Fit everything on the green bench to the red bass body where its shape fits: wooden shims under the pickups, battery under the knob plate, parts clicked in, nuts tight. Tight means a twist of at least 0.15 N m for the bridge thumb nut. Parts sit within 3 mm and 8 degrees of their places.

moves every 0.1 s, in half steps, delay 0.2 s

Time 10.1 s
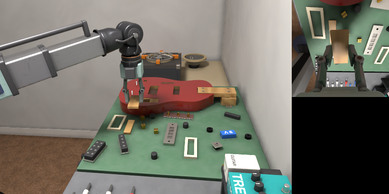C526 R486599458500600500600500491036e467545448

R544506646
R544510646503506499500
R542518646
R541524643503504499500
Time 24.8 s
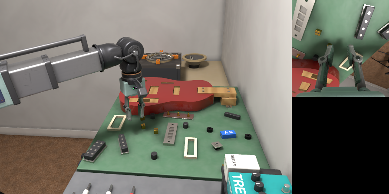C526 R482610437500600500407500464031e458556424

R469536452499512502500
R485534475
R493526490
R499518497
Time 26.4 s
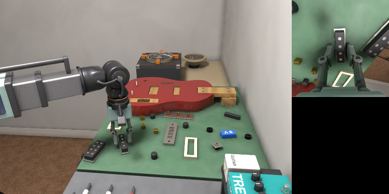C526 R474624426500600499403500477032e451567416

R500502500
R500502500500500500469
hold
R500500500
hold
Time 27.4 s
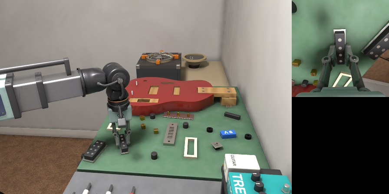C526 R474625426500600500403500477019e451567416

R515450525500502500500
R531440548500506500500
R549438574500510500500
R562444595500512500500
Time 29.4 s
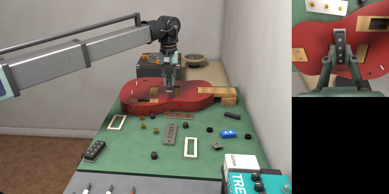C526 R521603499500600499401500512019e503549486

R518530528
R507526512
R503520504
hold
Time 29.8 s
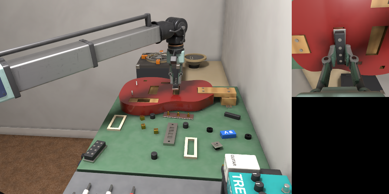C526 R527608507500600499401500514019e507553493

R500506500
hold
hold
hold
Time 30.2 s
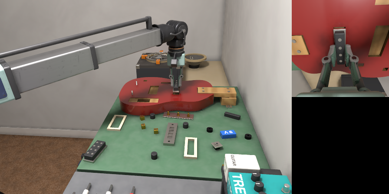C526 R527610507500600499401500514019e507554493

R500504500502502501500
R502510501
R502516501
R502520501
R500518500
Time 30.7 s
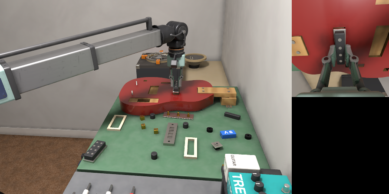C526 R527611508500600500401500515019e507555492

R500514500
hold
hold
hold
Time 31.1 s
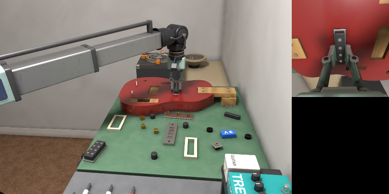C526 R527614508500600500401500515019e507558492

R500500500500500500510
R500500500500500500509
hold
hold
R500498500
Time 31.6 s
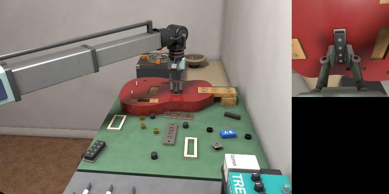C526 R527614508500600500401500515028e507558493

R500488500
R499476497
R491466487
R476462471
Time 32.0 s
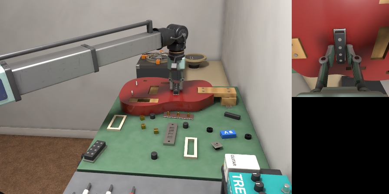C526 R527612508500600500401500515028e507557492

R453466445500502500500
R432472419500504500515
R417480399500506500500
R408486389500508500500
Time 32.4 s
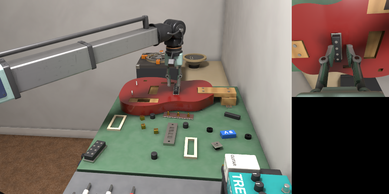C526 R521607500500600500401500516028e501552486

R404492384500508500500
R402496384500508500500
R402498384500508500500
R402500384499510502500
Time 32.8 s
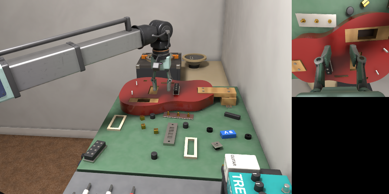C526 R505605480500600501402500520043e486550468

R402504384497510501500
R402506384497510501500
R404508384500508500500
R404508384500508500500
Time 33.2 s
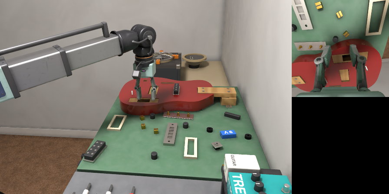C526 R491605464500600500403500525043e470551450

R404510384500508500500
R405512383499508502500
R402516384499508502500
R404518384500508500500
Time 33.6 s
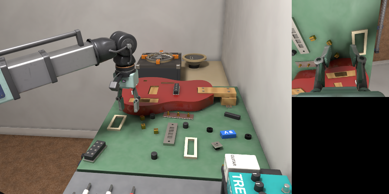C526 R476607445500600500404500529043e454552433

R405524387498508499500
R409528391498508499500
R422532406
R437536427499504502500
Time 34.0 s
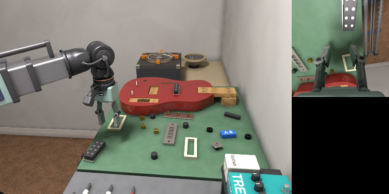C526 R461610427500600500406500533043e438556416

R460536453
R480534477
R493528490
R499520497
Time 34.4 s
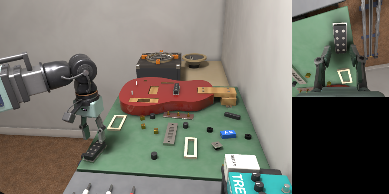C526 R453616418500600500406500535043e430560407

hold
R500504500
hold
hold
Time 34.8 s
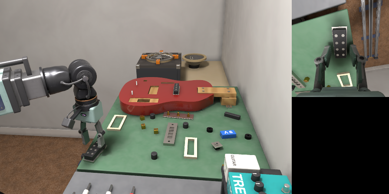C526 R452618417500600500406500535043e430562407

R500510500
R502520501
R502530501
R502530501
R500524500
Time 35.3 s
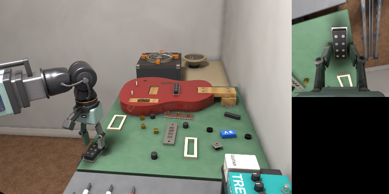C526 R453621417500600500406500535043e430564407

R500518500
hold
hold
hold
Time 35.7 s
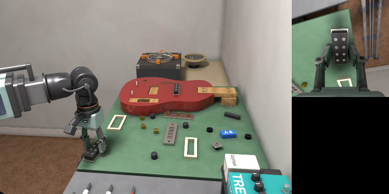C526 R453624417500600500406500535043e430567407

R500500500500500500460
R500500500500500500460
R500500500500500500460
R500500500500500500464
hold
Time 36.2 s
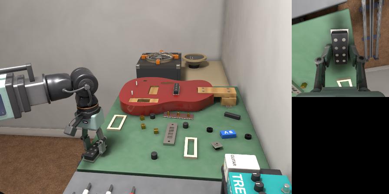C526 R453624417500600500406500535031e430567407

hold
R500498500
R500488500
R500472504
R510454520
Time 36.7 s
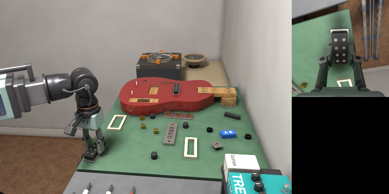C526 R453624417500600500406500535031e430567407

R522442543500498500500
R540438574500496500500
R553442600500494500500
R562450617500492500500
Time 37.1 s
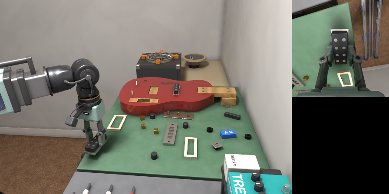C526 R455616423500600500406500534031e433561412

R567458626500492500500
R568464629500490500500
R569468631501490498500
R568474633501490498500
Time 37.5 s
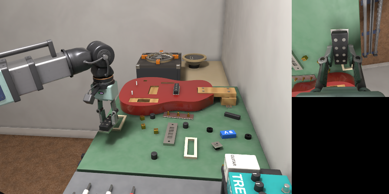C526 R466609442500600499405500530031e444554430

R569476631503490499500
R570480634502490501500
R571482632502490501500
R570484634500492500500
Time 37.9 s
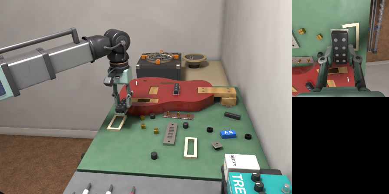C526 R477605463500600500403500525031e456551449

R570488634500492500500
R570490634500492500500
R571494632500490500500
R568500629501490498500
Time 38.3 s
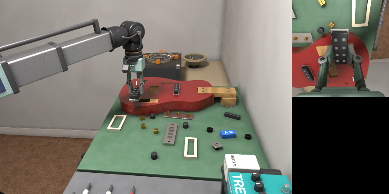C526 R488603484500600499402500520031e469549469

R566506624501492498500
R556516608
R544524585502496501500
R528528553
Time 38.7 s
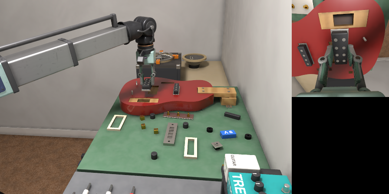C526 R498604504500600499401500515031e479549488

R514528526
R504524511
R501518503
hold
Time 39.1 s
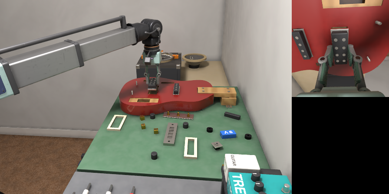C526 R502608511500600500401500514031e483553494

hold
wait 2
R500506500
R500512500498502499500
R500518500
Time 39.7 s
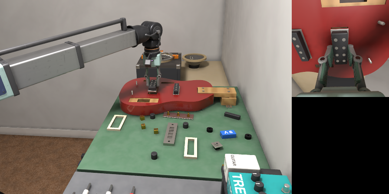C526 R502610511500600500401500514031e483554494

R500520500
R500516500
R500512500
hold
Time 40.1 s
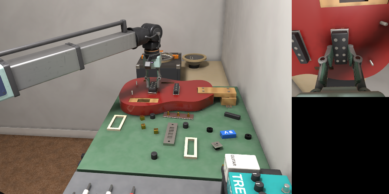C526 R502613511500600499401500515031e483557495

hold
hold
R500502500500500500510
R500502500500500500509
hold
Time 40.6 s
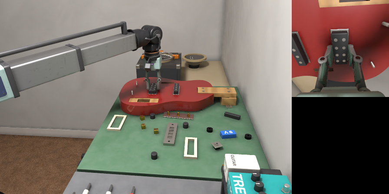C526 R502614511500600500401500515031e483558495

hold
hold
hold
R500494500
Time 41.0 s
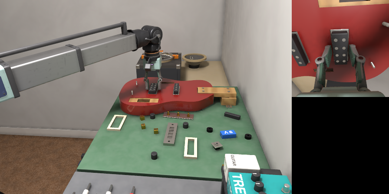C526 R502614511500600500401500515040e483558495

R500482500
R504470495
R512462484
R530464463500498500500
R552470436500496500500
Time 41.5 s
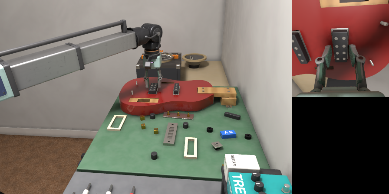C526 R503610510500600500401500515040e484555494

R570478411500494500519
R583484398500492500500
R587490390500490500500
R590496388500488500500
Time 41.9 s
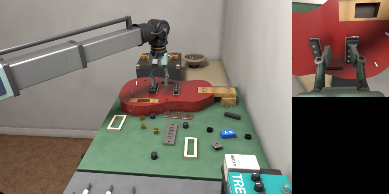C526 R512606499500600500401500513059e492551484

R591500386500488500500
R591504386500490500500
R591506386498490499500
R591510386498490499500
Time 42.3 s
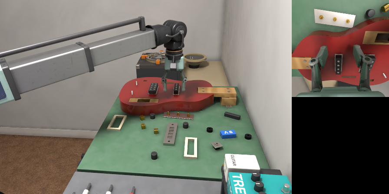C526 R527606481500600500400500506059e505551468

R591512386498490499500
R590514388500490500500
R590516388500490500500
R590520388500490500500
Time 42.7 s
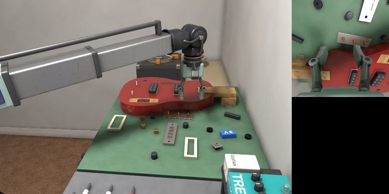C526 R541607463500600500400500501059e519552452

R589524389500490500500
R586530392500490500500
R575534405498492499500
R561538421498494499500
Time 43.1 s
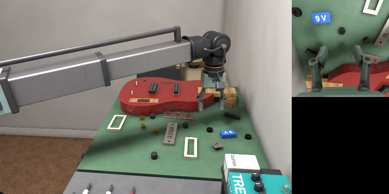C526 R555611445500600500400500495059e532555436

R543538445
R525536470
R510530487
R504522497
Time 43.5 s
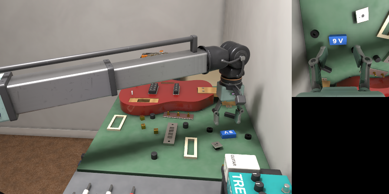C526 R564617434500600500400500492059e540561428

R500514500
hold
hold
hold
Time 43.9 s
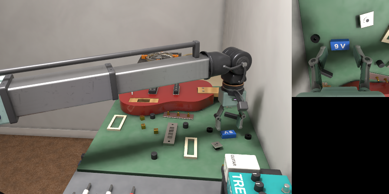C526 R564620434500600499400500492059e540563427

R500500500
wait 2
R502508501
R502516501
R502524501
R502524501
R502520501
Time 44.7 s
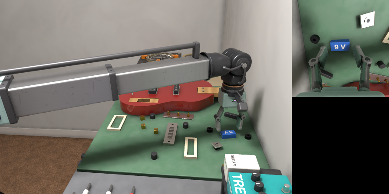C526 R564621434500600499400500492059e540565427

R500514500
R500508500
hold
R500502500503500499460
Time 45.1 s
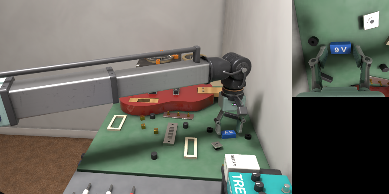C526 R564624434500600499400500492059e540567427

R500500500503500499460
R500500500500500500460
R500500500500500500460
R500500500500500500490
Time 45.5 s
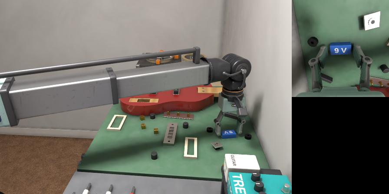C526 R564625434500600500400500492049e540568427

R500500500500500500490
R500498500500500500490
R500486500
R496472503
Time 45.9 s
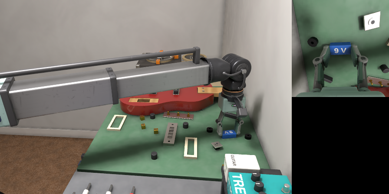C526 R564625434500600500400500492047e540568427

R483454512500490500500
R470446521500480500500
R460448528500466500500
R457458531500456500500
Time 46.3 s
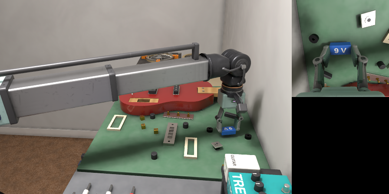C526 R562619436500600500401500488047e538563428

R458470529500450500500
R460478530500448500500
R460480530500448500500
R460482530500448500500
